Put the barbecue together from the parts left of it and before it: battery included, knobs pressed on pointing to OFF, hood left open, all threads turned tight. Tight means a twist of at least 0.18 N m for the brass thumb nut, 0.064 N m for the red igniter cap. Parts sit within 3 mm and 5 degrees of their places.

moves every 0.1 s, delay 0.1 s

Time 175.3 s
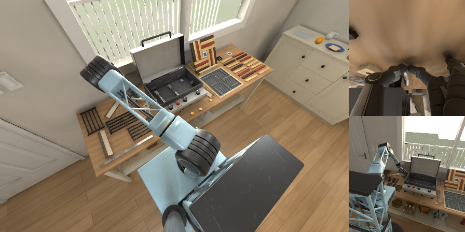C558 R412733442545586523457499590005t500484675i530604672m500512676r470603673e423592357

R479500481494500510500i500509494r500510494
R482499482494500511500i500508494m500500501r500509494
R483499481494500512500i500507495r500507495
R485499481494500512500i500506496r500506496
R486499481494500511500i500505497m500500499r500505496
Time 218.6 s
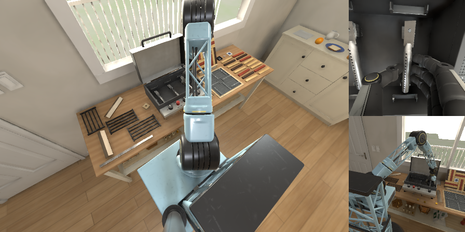C558 R531713468499600507584497555019t500479675i530521677m500521677r470520678e520557390

R501503500493499504500
R500502500494499503500
R500502500
R501503501498500500500
R500503501
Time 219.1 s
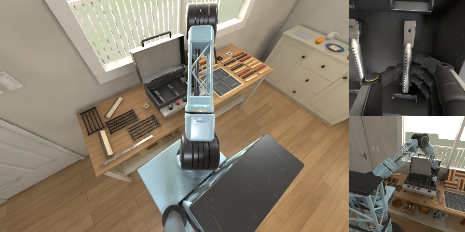C558 R531715468495600499583505556019t500479675i530521677m500521677r470520678e523561392

R499501501499500500500
R500500499t500511496i500495499
hold
R501501499
R500502501500500499500
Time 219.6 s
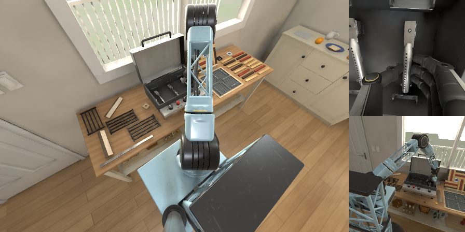C558 R531716468495600498583505556019t500479675i530521678m500521677r470521678e523561392

R500503501500500498500
R500504500500500497500
R500504499
R500504499500500498500
R500504499
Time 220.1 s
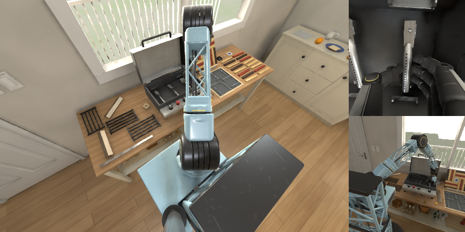C558 R531717468499600499583502556019t500479675i530521678m500521677r470521678e519562393

hold
R500503500500500500500
hold
hold
R500502500t500508497i500496499m500498500r500496499
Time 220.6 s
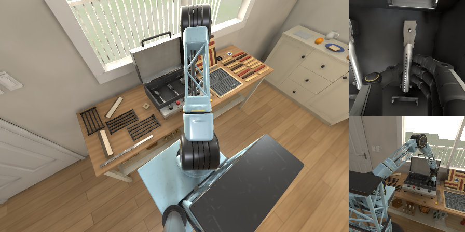C558 R531717468500600499583500556019t500479675i530521678m500521677r470521678e518562393

R500501500500500500500t500503499i500499500m500499500r500499500
R499500500501500498500t500499500i500501500m500501500r500501500
R499500499502500496500
R498499499503500495500t500499500i500501500m500501500r500501500
R498499499503500496500t500499500i500501500m500501500r500501500
R499500499502500497500t500497500i500502500m500503500r500503500
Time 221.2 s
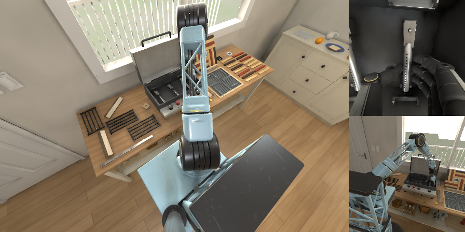C558 R530717468506600503583494556022t500477675i530523678m500522678r470522678e512560391

Rt500497500i500502500
Rt500497500i500502500
Rt500497500
Rt500498501r500501500
hold
R499500500
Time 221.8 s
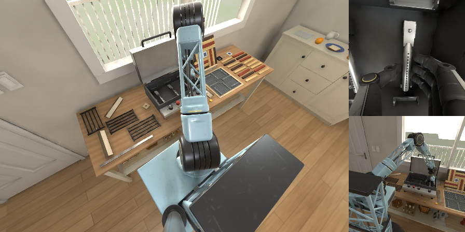C558 R530717468508600504583491556029t500473676i530525678m500525678r470525678e511560391

Rt500499500
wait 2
R500490499
R500479499
R500466500
R500458500t500498500i500502500m500502500r500502500
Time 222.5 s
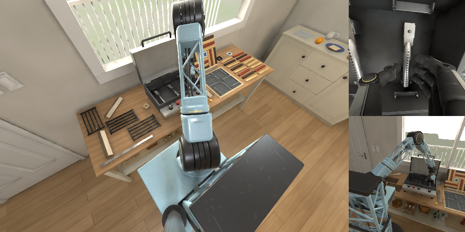C558 R530709468507600504583491556030t500472676i530525678m500525678r470525678e510555388

R500452498t500497500i500503500m500504500r500503500
R502450493i500503500
R504456480499503501500
R505467466499505502500
R507482455498507502500
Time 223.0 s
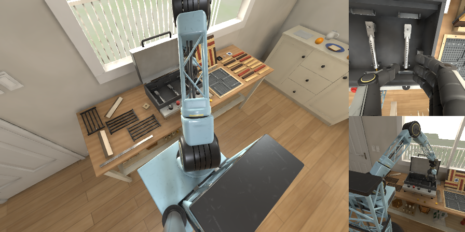C558 R531686459506600504585493552037t500469676i530528678m500529678r470528678e511538374

R509493449498509502500
R509500447498510502500
R509500446498509503500
R509500446498509503500
R509500447498509502500
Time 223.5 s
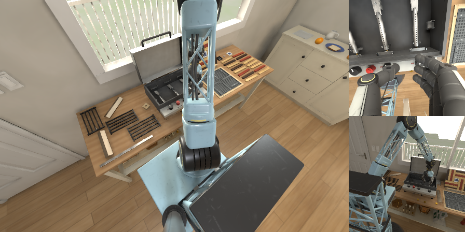C558 R535685432502600501593498538037t500469676i530528678m500529678r470528678e514526360

R509502447498508502500
R509505447499507502500e514486480
R509516452499507502500
R507529460499507502500
R504542472498505502500
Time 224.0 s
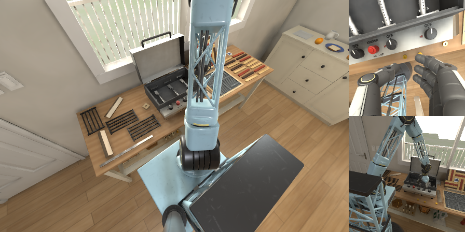C558 R539692406498600500597501525037t500469676i530529678m500529678r470528678e521521354

R503549483499504501500
R503551489499503501500
R501549492500502501500
R501540493500502501500
R501529495
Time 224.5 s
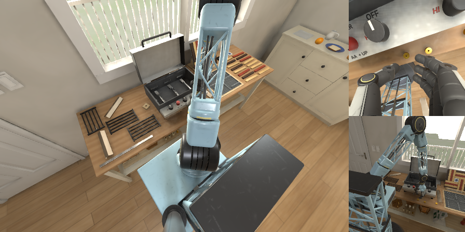C558 R540717399497600499598504520037t500469676i530529678m500529678r470528678e531536371

R500514498
R500504499
hold
hold
hold
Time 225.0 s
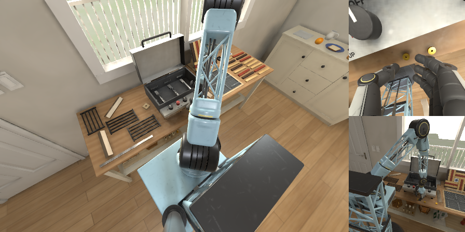C558 R540720399496600499598504519037t500469676i530529678m500529678r470528678e534539374

hold
R498512499
R496525498
R496530498500501500500
R498527499
R499521499
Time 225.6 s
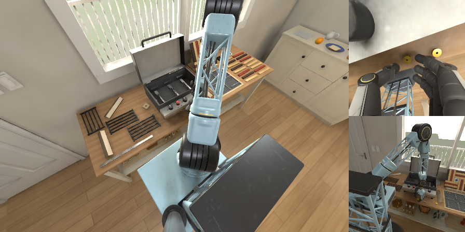C558 R539730398497600499598504519037t500469676i530529678m500529678r470528678e538548381

R500515499
R500507499
Rm500500501
Rt500504500i500497501m500498501r500496500
Rt500505500i500496501m500497501r500495500
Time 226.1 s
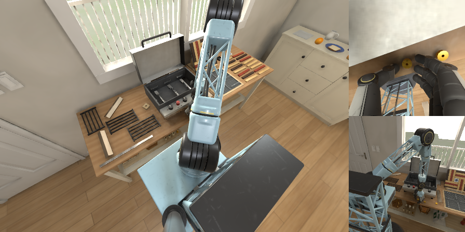C558 R539735398497600500598503519036t500469676i530528678m500528677r470528678e539551384

R499503499t500505500i500495500m500496500r500495500
R499503499t500505500i500494500m500495500r500495500
Rt500505500r500495500
Rt500505500i500495500m500496500r500495500
Rt500505500i500495500m500496500r500495500
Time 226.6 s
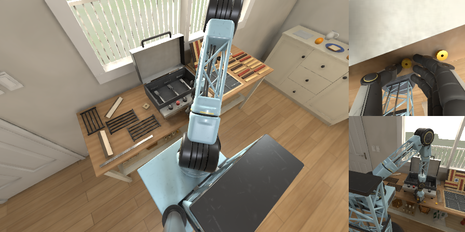C558 R539735398497600500598503518025t500477676i530523678m500525678r470520678e539551384

Rt500505500i500495500m500496500r500495500
Rt500505500i500495500r500494500
Rt500505500i500495500m500496500r500494499
Rt500505500i500495500m500496501r500493499
Rt500502500i500500501r500492499
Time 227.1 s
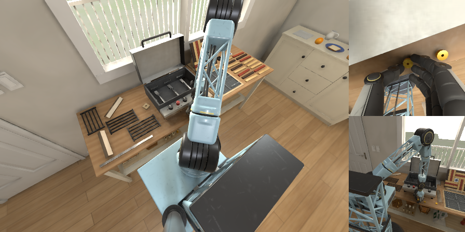C558 R539735398497600500598503518015t500482676i530517678m500520678r470517679e539551384

Rt500500499i500501500m500496501
Rt500500499m500495500r500491498
Rt500503499i500498500m500499500r500495498
Rt500507498i500495499m500499499r500494497
Rt500510497i500494498m500498499r500493497
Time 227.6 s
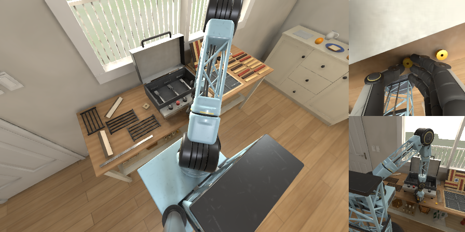C558 R540735398497600499598503518012t500483676i530516678m500518678r470515680e539551384

Ri500494498m500497499r500492497
Rm500496499
Ri500495499
hold
hold
R497495500
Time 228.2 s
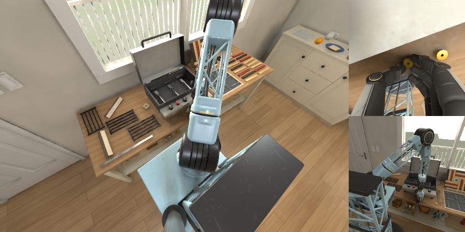C558 R539735398497600500598503518009t500486675i530516678m500518678r470515680e539551384

R497487500
R499476501t500506498i500492498r500492497
R500470500
R500472500
R500478500t500505498i500493497r500500499
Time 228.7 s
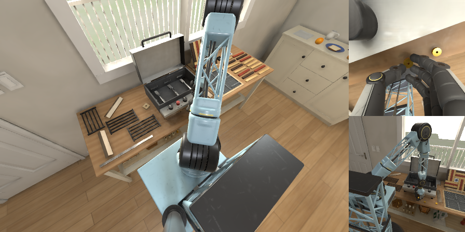C558 R539723398497600500598503518009t500486675i530516679m500518678r470507677e535541376

R500488500
hold
R500500500
hold
R500498500
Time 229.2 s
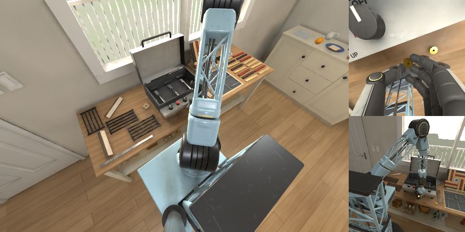C558 R539720398496600499598504518009t500486675i530516678m500518678r470507676e533539374

R498487501500499500500
R495473503500498500500
R491459505500497500500
R487453507500497500500
R481452512500496500500e474472464
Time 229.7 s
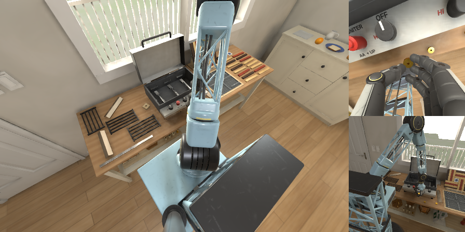C558 R536705400496600500598504522009t500486675i530516678m500518678r470507676e524528363

R474457516499496501500
R465467521499495501500
R458478525499494501500
R454489527499494500500
R453496528500494501500
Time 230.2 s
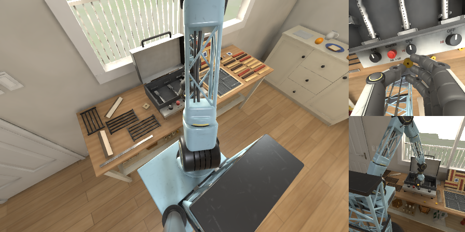C558 R517689411495600498595505531009t500486675i530516678m500518678r470507676e511522354

R453500528500494501500
R453501528500494501500t500505498r500500501
R452502528500494501500t500504499m500497499r500501501
R452502528500494502500t500503499i500494498
R453502528500494502500m500498499
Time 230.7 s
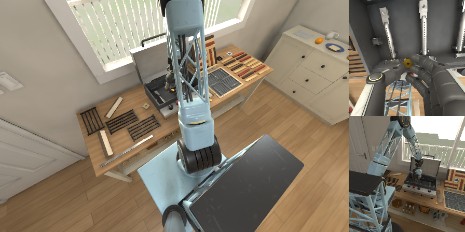C558 R492690427494600497591507541009t500485676i530516678m500518678r470508677e499528360

R454503528500493501500
R453503528500493501500
R453505527500493501500
R459511525501494502500
R466520521501495501500t500505498i500494497e488524520
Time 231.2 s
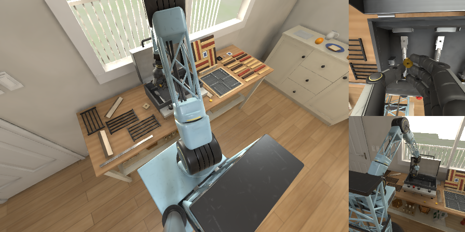C558 R468693441493600495585508552009t500485676i530516678m500518677r470508677e487538368

R477528514500497501500t500504498e491525521
R487533507t500505498m500497499
R496531503t500506498i500494498r500499500
R500526501
R501515500i500493498
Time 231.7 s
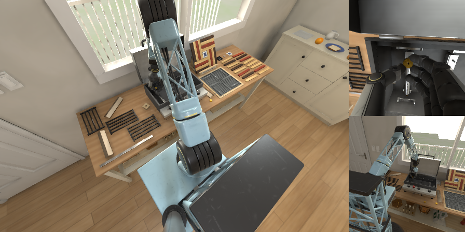C558 R462708446493600494584509554009t500485676i530516678m500517677r470507677e483550378

Rt500505498i500494498r500501500
Rt500504499m500498500
Rt500503499
hold
R500503500501499500500m500498499
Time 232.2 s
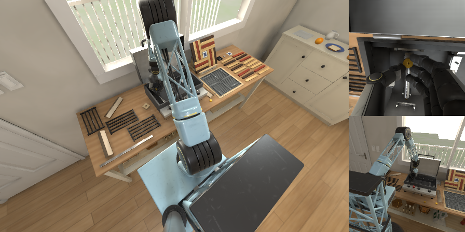C558 R462709446493600495584509554010t500485676i530515678m500518678r470508677e483551378

R501505499
R501506499
R500505500
R500505500
R500505500
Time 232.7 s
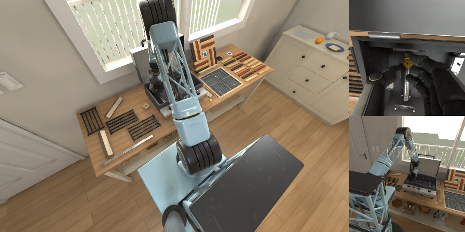C558 R462712445493600496583508555009t500485676i530515678m500517678r470508677e483552379

hold
hold
hold
R500502500500496500500
R501503500500494500500
R500503500500503500500
